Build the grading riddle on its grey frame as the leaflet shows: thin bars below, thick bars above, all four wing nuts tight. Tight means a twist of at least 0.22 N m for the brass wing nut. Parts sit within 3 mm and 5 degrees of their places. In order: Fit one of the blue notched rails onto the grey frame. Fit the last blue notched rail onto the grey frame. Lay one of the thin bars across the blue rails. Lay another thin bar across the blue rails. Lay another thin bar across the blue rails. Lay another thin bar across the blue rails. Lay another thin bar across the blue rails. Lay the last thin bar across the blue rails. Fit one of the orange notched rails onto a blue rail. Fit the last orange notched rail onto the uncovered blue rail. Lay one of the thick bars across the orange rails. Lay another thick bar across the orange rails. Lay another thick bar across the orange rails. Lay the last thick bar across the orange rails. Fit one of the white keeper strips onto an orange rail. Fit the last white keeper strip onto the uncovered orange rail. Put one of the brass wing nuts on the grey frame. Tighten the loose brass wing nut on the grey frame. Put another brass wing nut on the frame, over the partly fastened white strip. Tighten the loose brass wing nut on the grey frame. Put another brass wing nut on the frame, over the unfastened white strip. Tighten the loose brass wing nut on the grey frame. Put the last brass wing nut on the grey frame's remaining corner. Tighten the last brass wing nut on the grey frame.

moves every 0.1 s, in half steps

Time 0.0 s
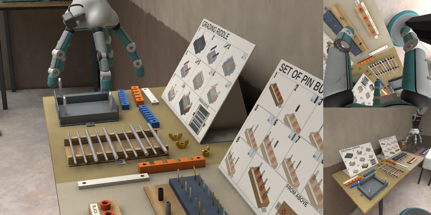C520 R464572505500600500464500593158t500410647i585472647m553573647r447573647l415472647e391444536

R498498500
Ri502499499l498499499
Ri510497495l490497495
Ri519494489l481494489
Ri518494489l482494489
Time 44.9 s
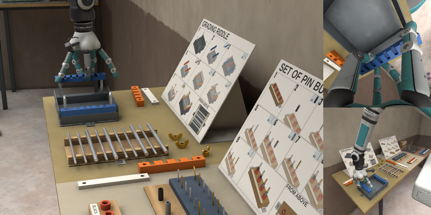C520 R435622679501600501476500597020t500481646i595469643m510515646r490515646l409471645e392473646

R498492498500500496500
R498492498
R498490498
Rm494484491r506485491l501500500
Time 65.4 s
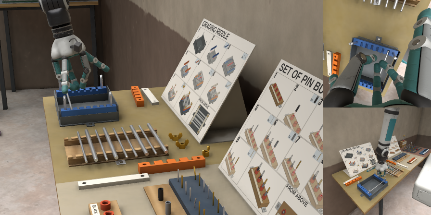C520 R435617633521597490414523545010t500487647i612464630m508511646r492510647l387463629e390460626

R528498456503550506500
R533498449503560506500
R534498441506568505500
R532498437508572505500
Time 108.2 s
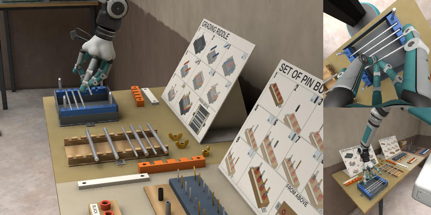C520 R440621654463593495590537525004t500490646i590470645m506508647r494508646l409470645e406482634

R500540498
R500526496
R498510496
hold
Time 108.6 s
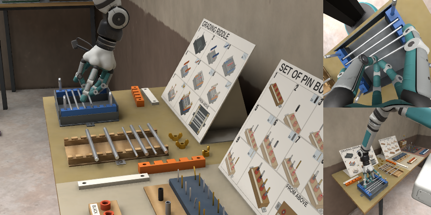C520 R439629655462593495589537525004t500490646i590470645m506508647r494508646l409470645e409487634

hold
R500498498
hold
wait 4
R500498496
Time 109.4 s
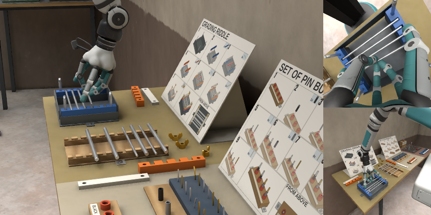C520 R439629655463593495589537525004t500490646i590470645m506508647r494508646l409470645e409487634

hold
hold
hold
R498506498498500500500
R496514498
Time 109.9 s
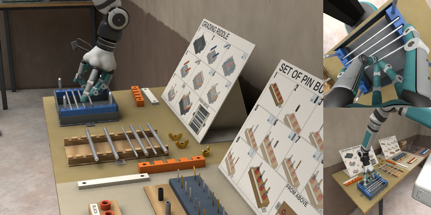C520 R440630655463593495589537525004t500490646i590470645m506508647r494508646l409470645e409488634

R498516496
R499510492
R499504492498498498500
R498502496496498498500
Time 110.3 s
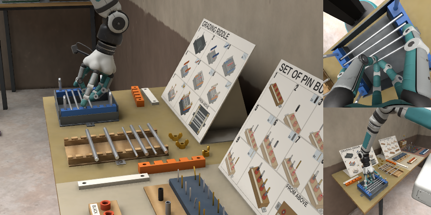C520 R440632654464593493589537525004t500490646i590470645m506508647r494508646l409470645e410490635

R500502498494500497500
R500502498
R498502500496500500500
R498502500496500500500
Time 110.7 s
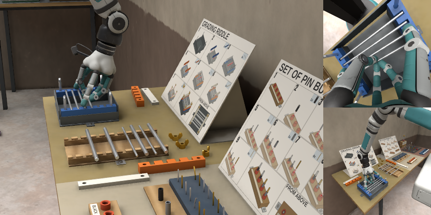C520 R440633654464593490590537524004t500490646i590470645m506508647r494508646l409470645e410490636

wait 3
Rt500503498m497497498r503497498
Rt500499500m500499500r500499500
Rm500501500r500501500
Rm500501500r500501500
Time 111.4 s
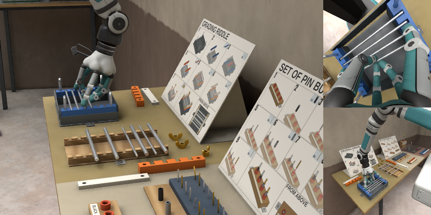C520 R440633654464593490590537524006t500489647i590470645m507508647r493508647l409470645e410491637

Rt500500499m501501499r499501499
Rt500499500m501501500r499501500
Rt500499500
hold
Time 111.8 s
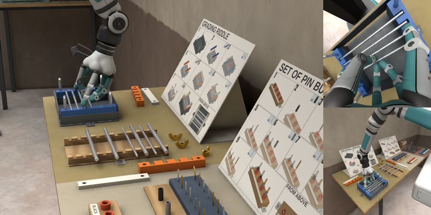C520 R440633654464593490590537524009t500488647i590470645m508510647r492510647l409470645e410491637

R500492498i504499498l496499498
R504482498i513496493l488496492
R506462499t500499500i513496492l484495489
R506440499i513496491l485495489
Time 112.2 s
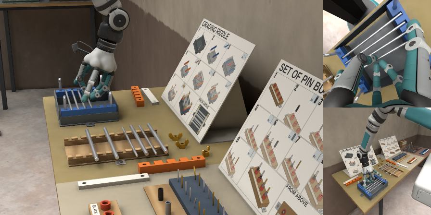C520 R441630654464593490590537524009t500488647i600467639m508510647r492510647l399467639e409488636

R510432483500500498500i511497492l490497492
R519438452501500492500i509497493l494498495
R529458422503500488500i506498495l496499497
R539480405505500484500
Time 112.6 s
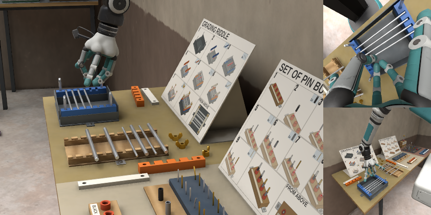C520 R445617646469595491592532524010t500487647i612464630m508510647r492510647l388464630e405478629

R542494397505502484500
R544498396504500482500
R542498397504500482500
R542498397504500482500
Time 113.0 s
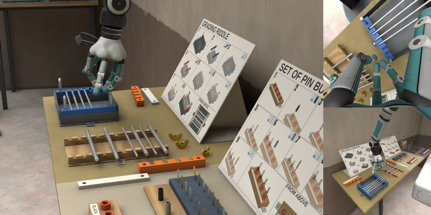C520 R455617624481598495595520525010t500487647i612463630m508510647r492510647l387464629e406474616

R542498395504500482500
R542498397504500482500
R542498397504500482500
R544498398504502482500
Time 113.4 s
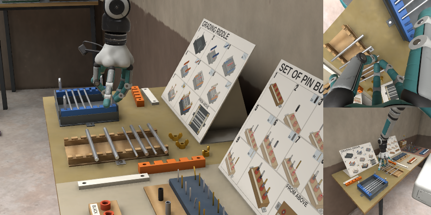C520 R464617602493600498597507525010t500487647i612463630m508510647r492510647l387464629e407473603

R541498401504502482500
R537500405503500484500
R531508423503500486500
R521524446501500490500
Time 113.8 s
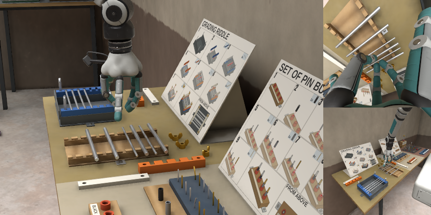C520 R473618583504600502597495524010t500487647i612463630m508510647r492510647l387464629e407475592

R511530471501500494500
R503526490
R500514498
hold
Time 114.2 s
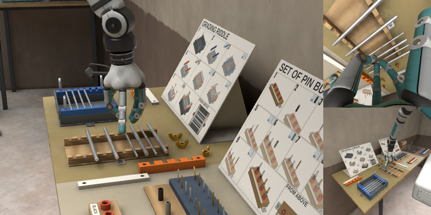C520 R475624579507600502597493524010t500487647i612463630m508510647r492510647l387464629e410480589

hold
hold
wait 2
R498498502
hold
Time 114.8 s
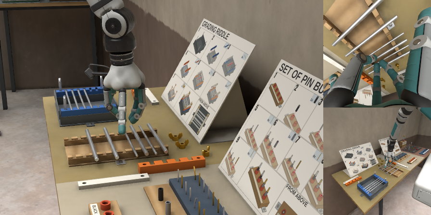C520 R475624579507600502597493524010t500487647i612463630m508510647r492510647l387464629e410480589

hold
hold
R498508500
R498520502
R498528502
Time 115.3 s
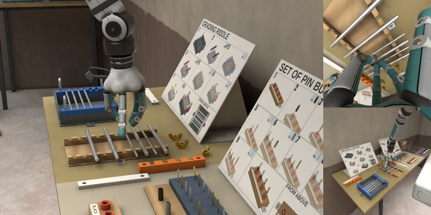C520 R475626580507600502597493524010t500487647i612463630m508510647r492510647l387464629e411481589

R498530500
R498532500
R498532500
R500526500
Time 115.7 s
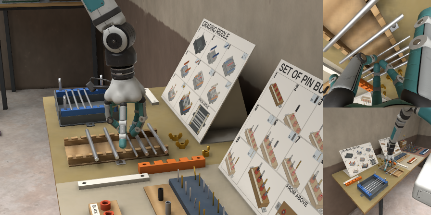C520 R475634580507600502597493524010t500487647i612463630m508510647r492510647l387464629e413486589

R498520500
R498516500
R498514500
R498512500
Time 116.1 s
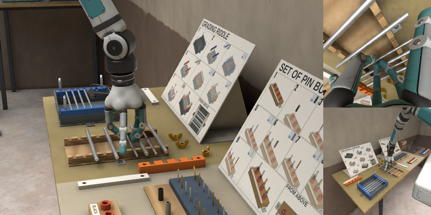C520 R475637580507600502597493524010t500487647i612463630m508510647r492510647l387464629e415490588

R498510500
hold
Rm500501500r500501500
Rm500502500r500502500
hold
Rt500502500m498500500r502500500
Rt500505500m497498501r503498501
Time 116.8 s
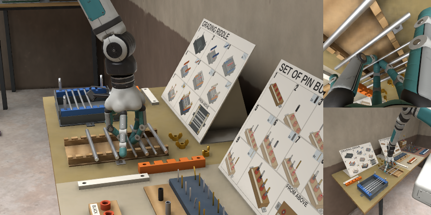C520 R475638579507600502597493524008t500487647i612463630m508509646r492509646l387464629e415491588

Rt500505500
Rt500500499r504496500
Rt500503497m497498497r502498497
Rt500507495i498501502m496495495r504495495l503501502
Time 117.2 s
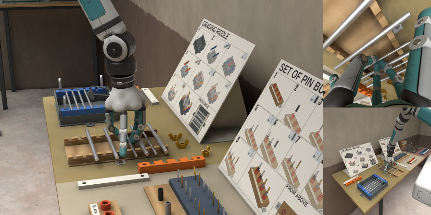C520 R475638580507600502597493524005t500489647i612463630m507508648r493508648l387464629e415491588

R498500500t500509496i494502505m495495495r505495495l506502506
Ri493502506l506502505
Ri494502505l506502505
Rt500507496i494502505l506502505
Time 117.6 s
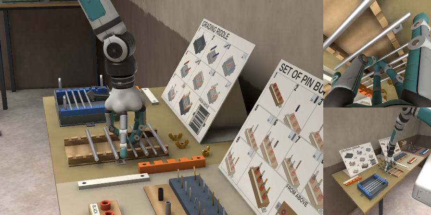C520 R475639579507600502597493524004t500490646i606466635m507508646r494508646l394466635e416491588

R498496500i494502505l506502505
Ri494502504l506502504
R498496500i497501502m495494496l504501503
R498494500
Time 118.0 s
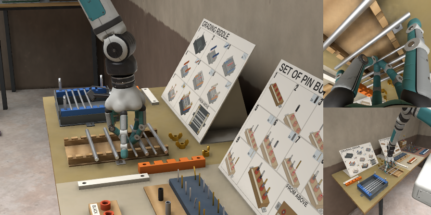C520 R475638579507600502597493524004t500490646i599468640m507508646r494508646l401468640e415491588

R498488500i497501502l502500501
R498482502l500500499
R498474502
R498456500l502501501
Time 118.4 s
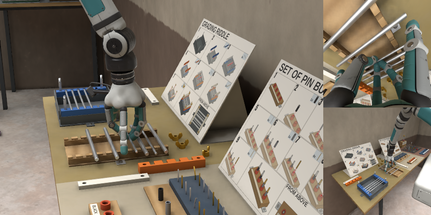C520 R475635580507600502597493524004t500490646i597469642m507508646r494508646l402468641e414488589

R498436502l507502504
R500418516498500502500
R500414538497500506500
R501440572499498512500
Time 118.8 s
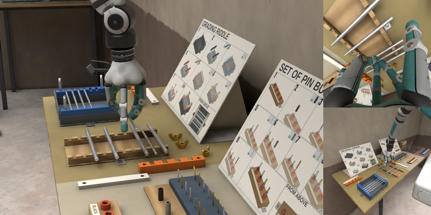C520 R475620583505600501597495524004t500490646i596469642m507508646r494508646l408470644e409477592

R503474599499498516500l502501501
R499496612498500518500
R491500614498500520500
R481498613498498520500
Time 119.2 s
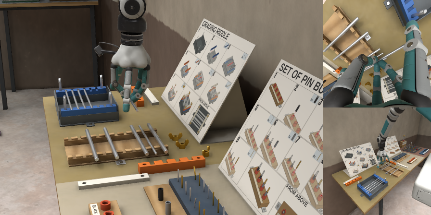C520 R475617606492600499597507525004t500490646i596469642m507508646r494508646l410471645e410479605

R474498610498498518500
R464498607498500518500
R454498602498500518500
R443498595499500516500
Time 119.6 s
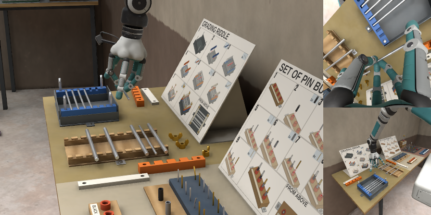C520 R467617629479598497594521525004t500490646i596469642m507508646r494508646l410471645e411482617

R431500590499498516500
R426500585500498516500
R426502581500500516500
R433512574499500514500
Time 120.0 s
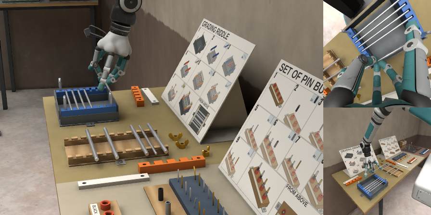C520 R452617648468595496591532526004t500490646i596469642m507508646r494508646l410471645e408481628

R442526561499500512500
R465542535
R487550511
R498542498502500502500
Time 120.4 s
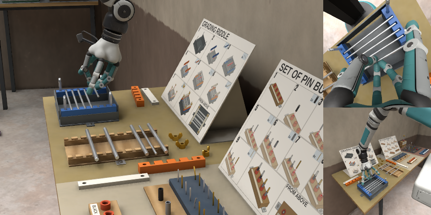C520 R444625657463593495589537525004t500490646i596469642m507508646r494508646l410471645e409487634

R500526496
R500510498
hold
R498498498
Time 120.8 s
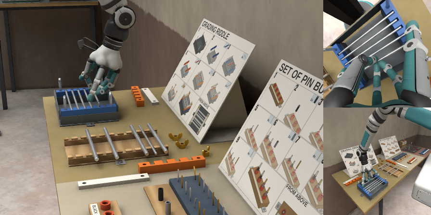C520 R444629657463593495589537526004t500490646i596469642m507508646r494508646l410471645e410490635

Rt500506497m494495496r505494496l501500500
hold
hold
hold
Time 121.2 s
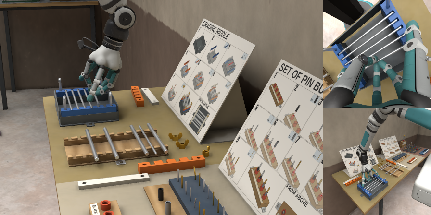C520 R444629656463593495589537526004t500490647i596469642m506508646r494508647l411471645e410490635

hold
R498498496
hold
R500498496
hold
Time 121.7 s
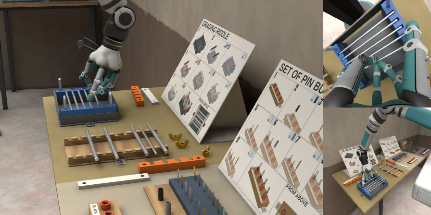C520 R444629656463593495589537526004t500490647i596469642m506508646r494508647l411471645e410490635

hold
R498506498498498498500
R498514498496498498500
R498514496496498500500
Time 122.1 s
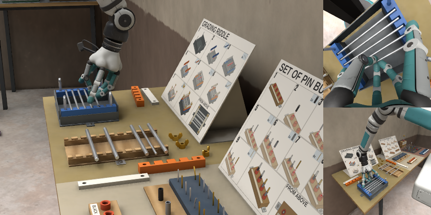C520 R444631656463593493589537526004t500490647i596469642m506508646r494508647l411471645e410491635

R501510494
R501504494498500498500
R499502494496500498500
R498502498496500498500
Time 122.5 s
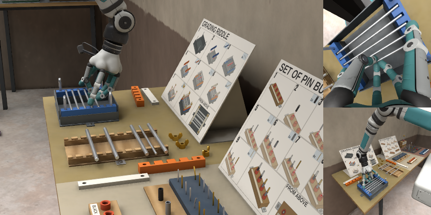C520 R444633655464593491589537525004t500490647i596469642m506508646r494508647l411471645e411493636

R500502498496500498500
R500502500494500499500
R498502500
R498502500498500500500m496494496
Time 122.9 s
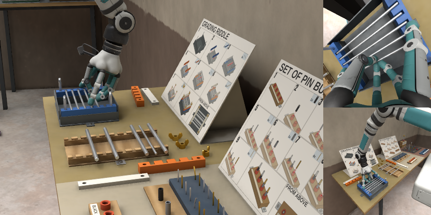C520 R444633656464593488590537524004t500490647i596469642m506508646r494508647l411471645e411494637

hold
hold
Rt500503498m497497498r503497498
Rt500501500m499500500r499500500
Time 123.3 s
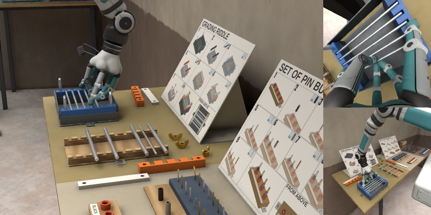C520 R445633656465593488590537524005t500490647i596469642m507508646r493508647l411471645e411494637

Rt500499500m500501500r500501500
Rr500501500
Rt500499500m501501500r500501500
Rt500499500m501501500r499501500
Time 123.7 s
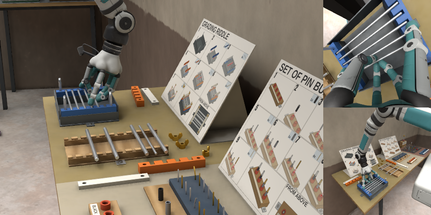C520 R444634656465593488590537524008t500488647i596469642m508509647r492509647l411471645e411494637

hold
Rt500500499
R500492498
R504478498i501500499l498500499
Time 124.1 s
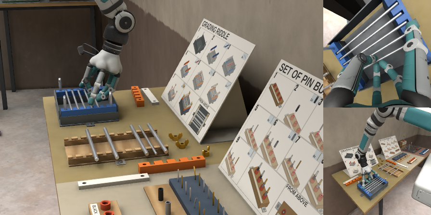C520 R445633656465593488590537524009t500488646i596469642m508510647r492510647l411471645e411494637

R506458499t500499500i508497494l488496493
R504436498i510497493r500501500l487496492
R517428486500500496500i511496492l487496492
R542440460503500492500i509497492l489496493
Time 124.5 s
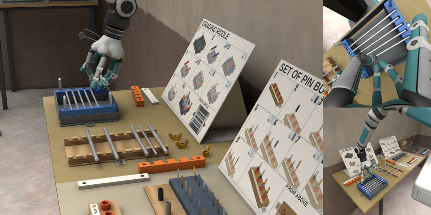C520 R448620654467594488590535524010t500487647i607465634m508510647r492510647l397467637e408486635

R564462436503502490500i507498494l492497494
R578482423503502488500l493498494
R580496417505500488500m500501500
R578500413505500486500
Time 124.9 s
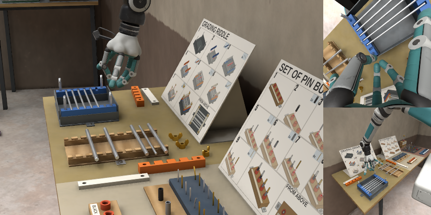C520 R465617638474596492593527525010t500487646i612464630m508510647r492511647l388464630e410484625

R575498411503500484500
R569496406504500482500
R561496403506500482500
R554498397506502482500
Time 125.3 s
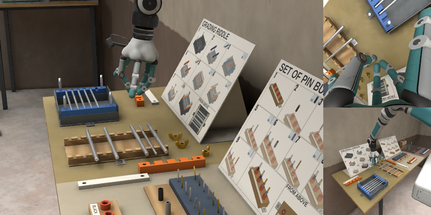C520 R480617618486599496596515525011t500487646i612464630m508511647r492511647l388464630e414486614

R542498393504502482500
R527498388504500482500
R514498389504500482500
R508498390506500482500
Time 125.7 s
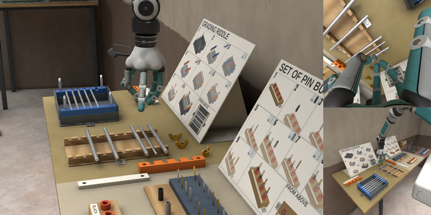C520 R486617595498600499597502525011t500487646i612464630m508511647r492511647l388464630e413484601

R505506408503500486500
R502520434503502490500
R502530462501500494500
R500528484
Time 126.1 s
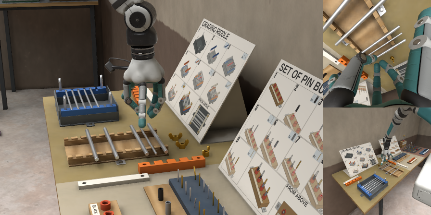C520 R487622582504600501597496525011t500487646i612464630m508511647r492511647l388464630e413485592

R498516498
hold
hold
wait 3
R498498502
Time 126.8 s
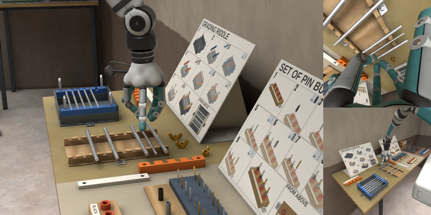C520 R487623582504600501597496525011t500487646i612464630m508511647r492511647l388464630e414487592

hold
R496498502
hold
hold
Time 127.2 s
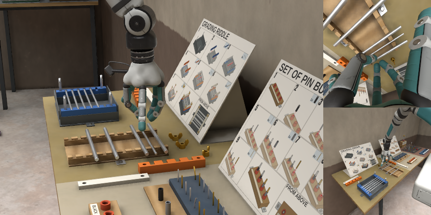C520 R487623582504600501597496525011t500487646i612464630m508511647r492511647l388464630e414487592

R498510500t500502500m499499500r502499500
R498520500t500503498m498498498r502497498
R498528500t500509495i498501502m495493495r506493495l504501503
R500530500t500502499i500500499m499498499r502498499l500499500
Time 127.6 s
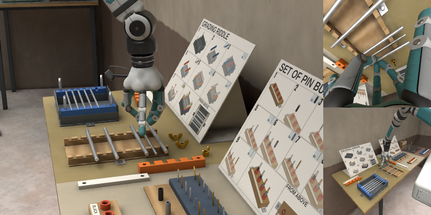C520 R487626582504600501597496525006t500489645i612464630m507509646r493509646l388464630e415489592

R500532502t500505498i498500501m496496498r504495497l502500502
R498530502t500510494i496501503m492492494r508491493l505501504
R498526500t500513491i494502505m491490491r509489491l506502505
R498520500t500494503i503499498m500503502r499504502l497499497
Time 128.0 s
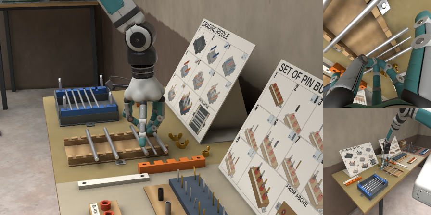C520 R487634583504600501597496525000t500495643i608465633m506505644r494505644l393465634e418494591

R498516500
R498514500
R498512500t500498502
R498510500
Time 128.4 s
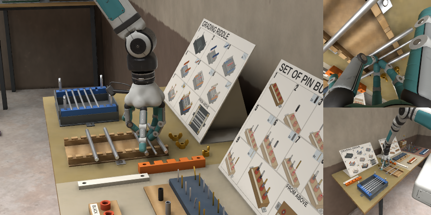C520 R487637583504600501597496525006t500489646i613463629m507509647r492509647l388463630e419497591

R498506500
Rt500499501r501500500
hold
hold
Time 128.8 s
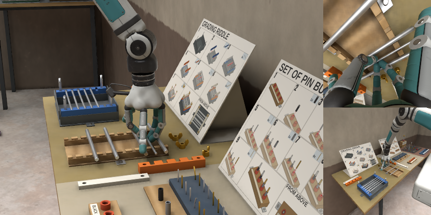C520 R487638583504600501597496525006t500490647i613463629m507509647r492509647l388463629e419498591

Rt500503499m498498499r502498499
Rt500506497i497501503m496495497r504496497l503501503
Rt500508496i493502506m495494496r505494496l506502505
Rt500507496i492503507
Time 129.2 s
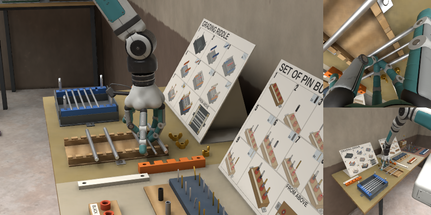C520 R487638583504600501597496525004t500491646i610464632m506509646r493509646l390464632e419498591

Ri493502505l506502505
Ri494502505l506502505
Ri494502504l506502504
R498498500i494502504l506502504
